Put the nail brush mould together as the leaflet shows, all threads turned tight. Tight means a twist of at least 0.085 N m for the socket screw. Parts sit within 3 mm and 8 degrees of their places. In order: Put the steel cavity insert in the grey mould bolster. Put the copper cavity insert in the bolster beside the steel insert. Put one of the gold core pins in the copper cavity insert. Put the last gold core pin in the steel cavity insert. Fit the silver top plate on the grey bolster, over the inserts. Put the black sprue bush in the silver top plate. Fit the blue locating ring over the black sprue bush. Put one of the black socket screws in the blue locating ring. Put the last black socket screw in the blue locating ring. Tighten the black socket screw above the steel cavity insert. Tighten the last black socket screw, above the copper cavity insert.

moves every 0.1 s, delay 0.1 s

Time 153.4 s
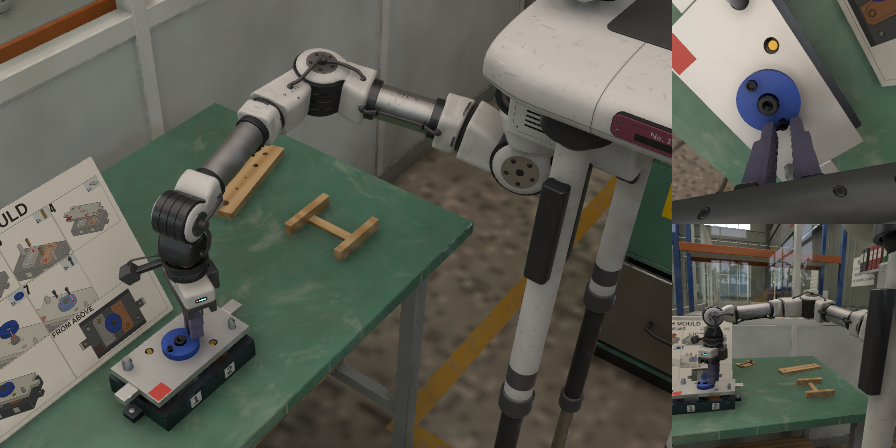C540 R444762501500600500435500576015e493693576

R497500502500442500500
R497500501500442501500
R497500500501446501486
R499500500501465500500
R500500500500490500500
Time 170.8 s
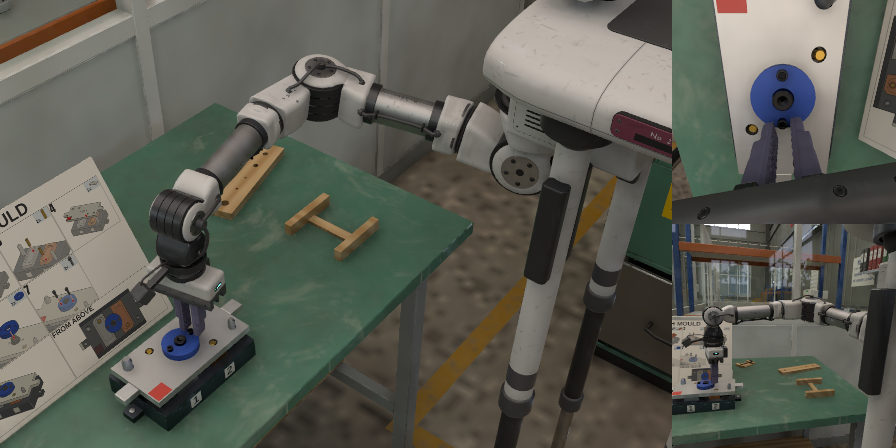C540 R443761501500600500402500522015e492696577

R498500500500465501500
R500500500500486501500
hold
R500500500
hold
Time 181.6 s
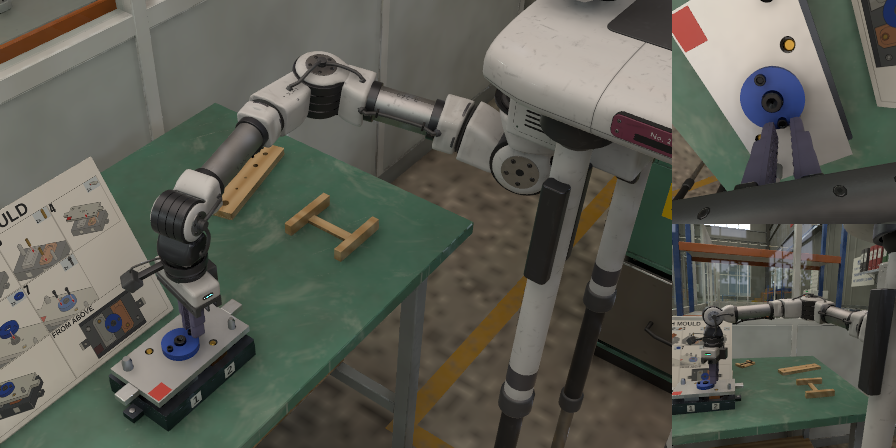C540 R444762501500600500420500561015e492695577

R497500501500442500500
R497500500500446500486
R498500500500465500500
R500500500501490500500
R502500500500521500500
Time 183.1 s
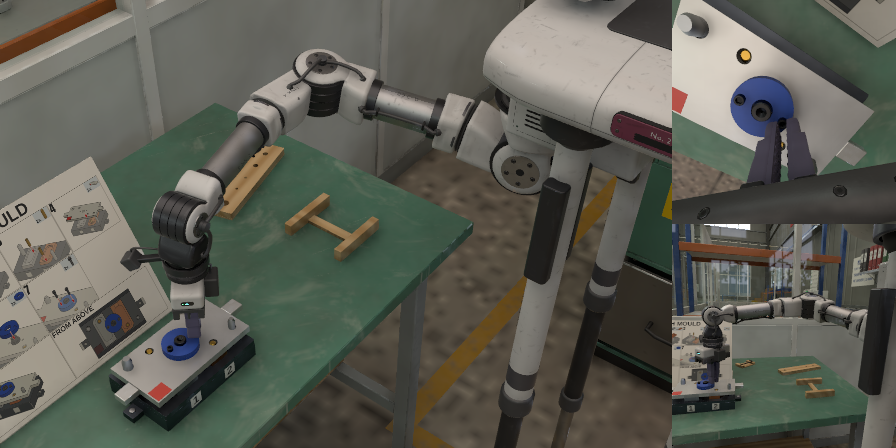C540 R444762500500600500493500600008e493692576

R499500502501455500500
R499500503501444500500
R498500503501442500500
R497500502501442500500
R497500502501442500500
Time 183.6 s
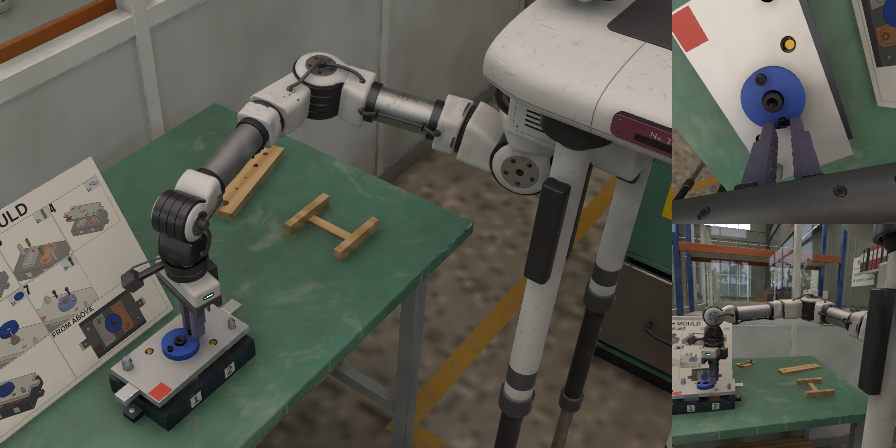C540 R444762501500600500428500569015e493695577

R497500501501442500500
R497500500500446500485
R498500499500465500500
R500500500500486500500
hold
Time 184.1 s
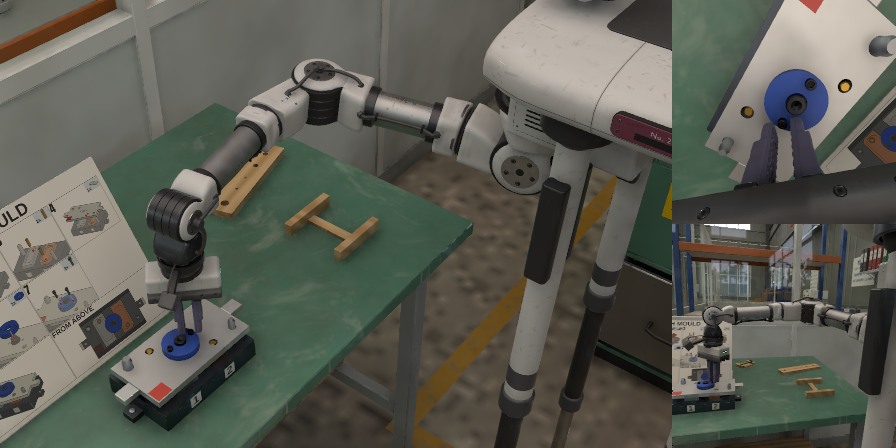C540 R442762501500600500402500481009e492697577

hold
hold
R501500500500511500500
R501500500500521500500
R500500500500499500500
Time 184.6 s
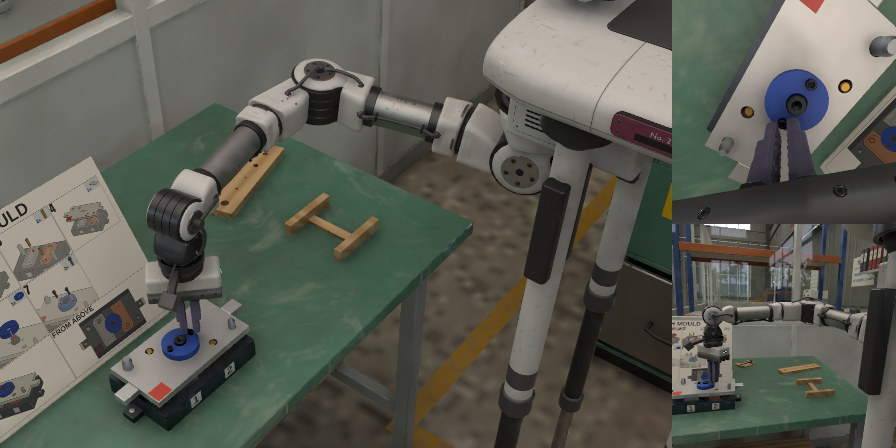C540 R443762501500600500400500494009e492697577

hold
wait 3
R500500500500500500510
R500500500500500500506
hold
hold
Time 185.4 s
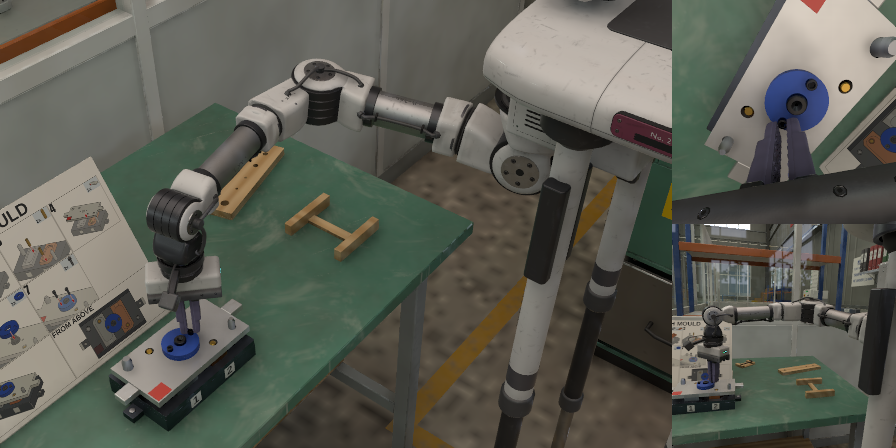C540 R443762501500600500401500485010e492697577

hold
R500500500500498500500
R500500501500496501486
R500500501500496501500
R500500501500499500500
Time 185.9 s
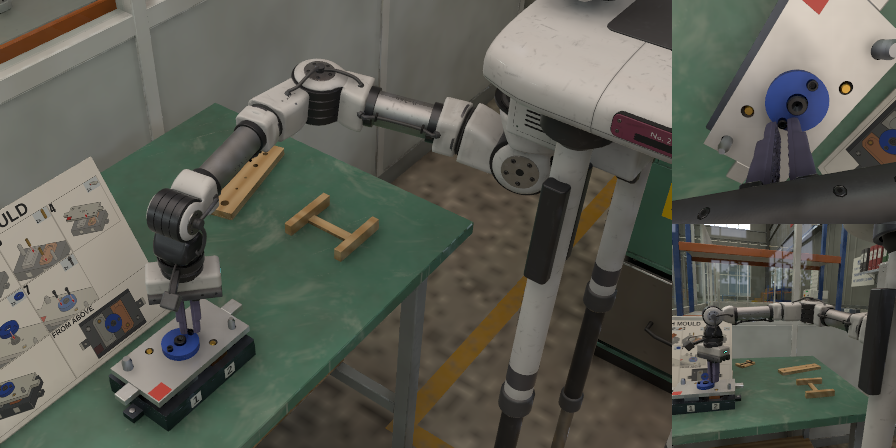C540 R443762501500600500402500482009e492697577

R501500501500516500500
R503500501500540500500
R503500500500554499500
R504500499499558499500
R503500498499558500500
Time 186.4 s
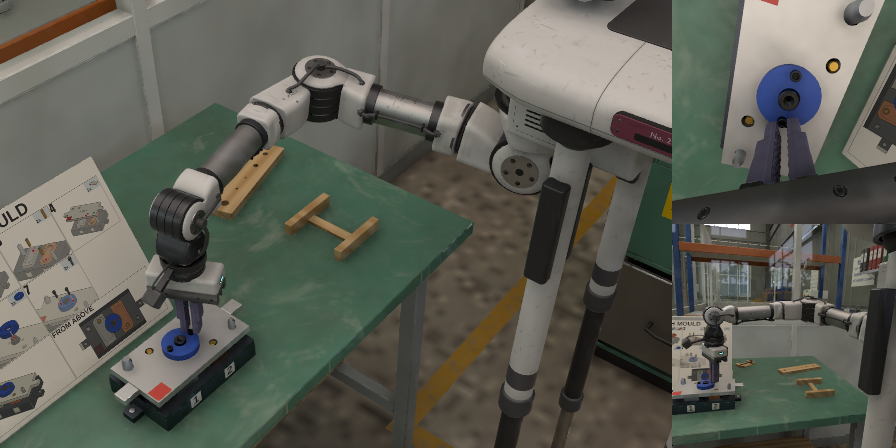C540 R444762502501600500408500538008e492695577

R502500498499558500500
R501500497499559500500
R501500497500558500500
R500500498500541500500
R500500499500518500500
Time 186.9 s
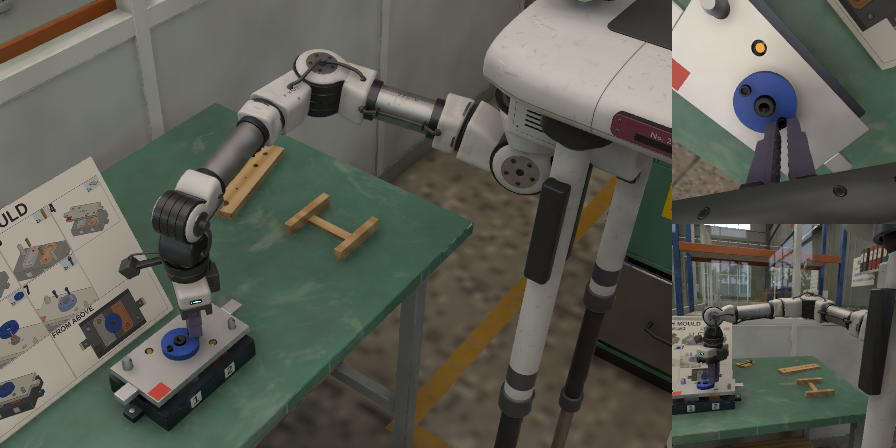C540 R445762500500600500478500598009e493692576

hold
hold
R500500501500500500510
R500500501500500500508
hold
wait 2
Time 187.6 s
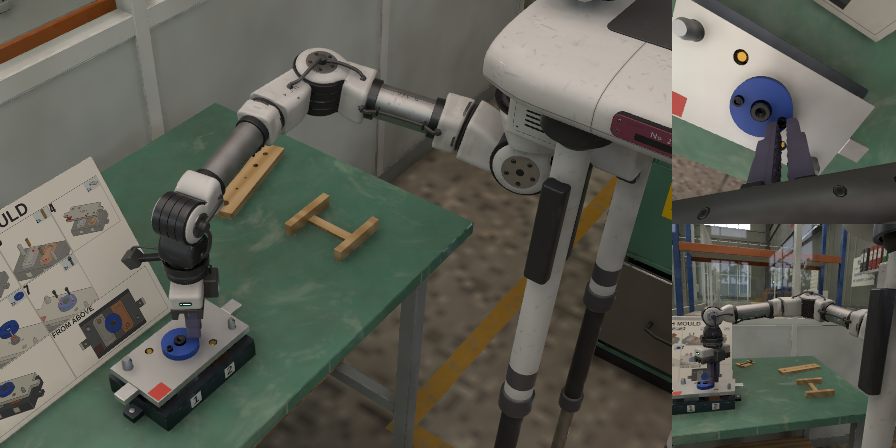C540 R445762500500600500494500600016e493692576

hold
hold
R500494499
R500486499500500500540
R501477500500500501540
R501470500500500502540
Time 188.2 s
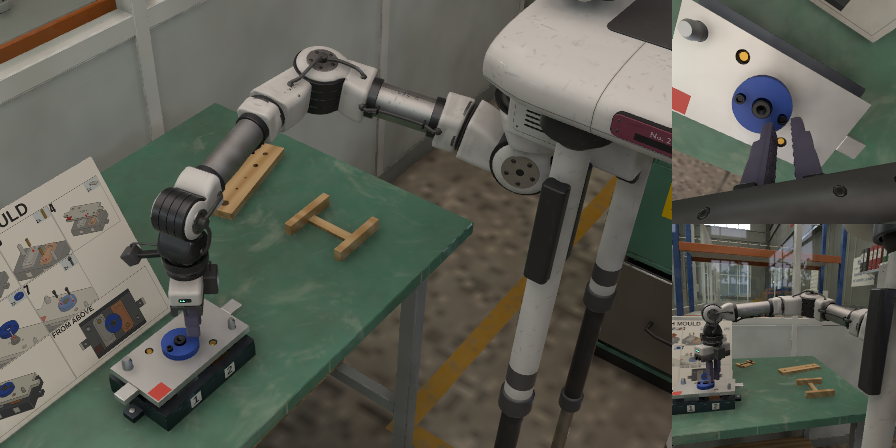C540 R445759500500600500494500600016e493690575

R504464500499500505540
R507460500499500509540
R510461500499500513540e514475515
R511466500499500515540e512486517
R511469501499500516540e510494517
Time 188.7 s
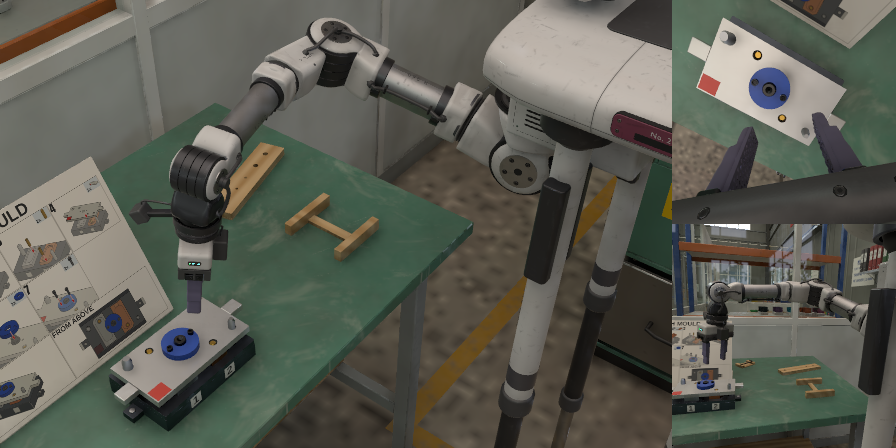C540 R447740500487599499494500600056e498679580

R511470501499500516540e508500517
R510473500500500514534e506499512
R509478500500500511500e504499507
R506483500500500509500e502502505
R504488500499500506500e501505505
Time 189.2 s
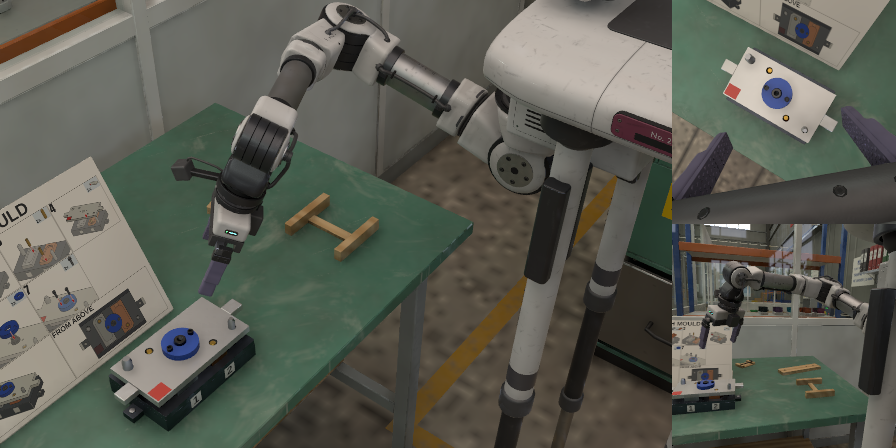C540 R453724501459591498494500600110e502678588

R502494500499500503500e500504503
R501498500500500501500
hold
hold
hold
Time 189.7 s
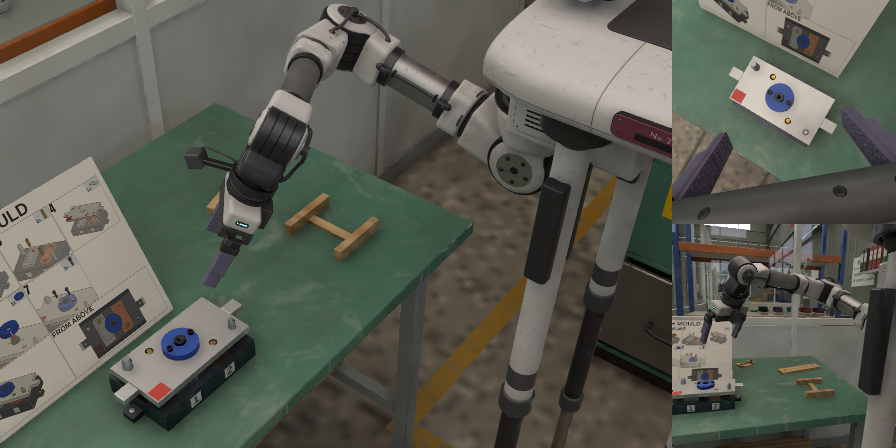C540 R454721501455589497494500600110e502679589

hold
hold
hold
hold
hold
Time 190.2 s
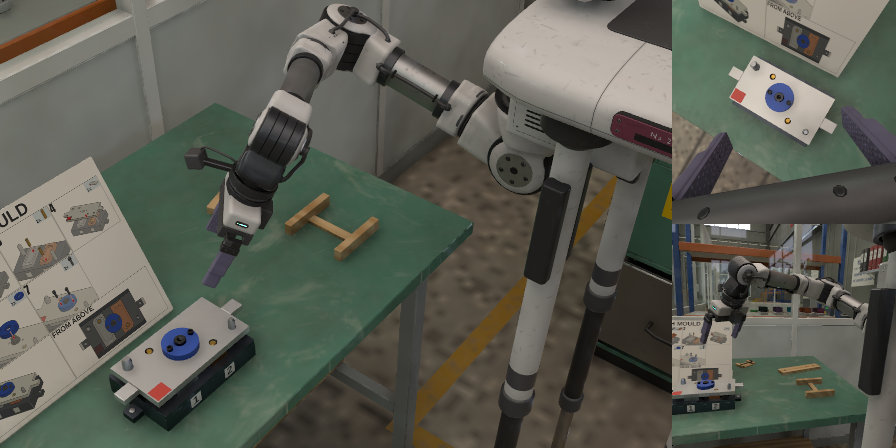C540 R454721501455589497494500600110e502679589

hold
hold
hold
hold
hold
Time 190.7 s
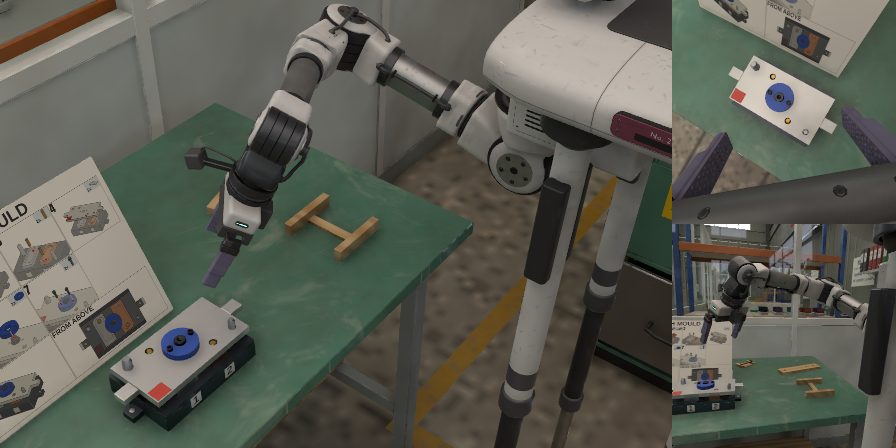C540 R454721501455589497494500600110e502679589

done
